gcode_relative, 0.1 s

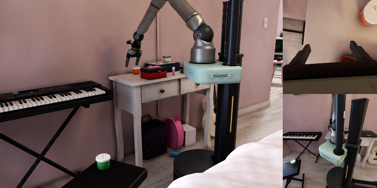R 446 -424 864, 24 -25 -94, -72 -69 0, 99. Base. Camera 523 1458 1132, -7 -96 -26, -100 8 -3

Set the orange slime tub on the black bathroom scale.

G91 G1 X-4.0 Y-23.3 Z0.6 A-0.1 B0.0 C-1.9 S99.1
